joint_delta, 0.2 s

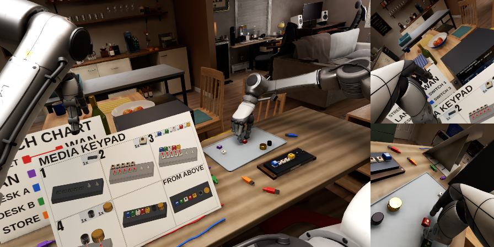R joints 92 44 -101 58 -29 72 86, 685 -102 29, 0 0 -100, -33 94 0, 15, tips 15 29 134, 16 73 135, 7 47 80, -11 43 71. L joints 62 91 -13 111 92 -100 38, 534 453 333, 0 0 -100, -100 0 0, 104, tips 9 10 133, 25 -112 135, 7 -113 135, -11 -113 131. Torso joints 540. Base. Camera -8 359 516, 86 -26 -43, -34 -93 -13

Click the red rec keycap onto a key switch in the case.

R493499500503498492498494t501504500i500497500m500500499r500500499 L499501501500500501500500
